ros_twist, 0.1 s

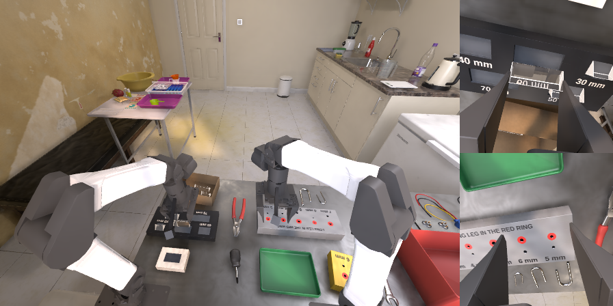R 273 -109 120, -6 -7 -100, -1 100 -7, 75. L 271 213 66, 14 -1 -99, 0 100 -1, 59. Camera -74 8 658, 78 7 -62, 9 -100 0

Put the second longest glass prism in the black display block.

right_twist: {linear: {x: 0.000, y: 0.000, z: 0.000}, angular: {x: 0.00, y: 0.00, z: 0.00}}
right_gripper: {position: 0.075}
left_twist: {linear: {x: -0.013, y: -0.003, z: -0.039}, angular: {x: 0.00, y: 0.00, z: 0.00}}
left_gripper: {position: 0.056}
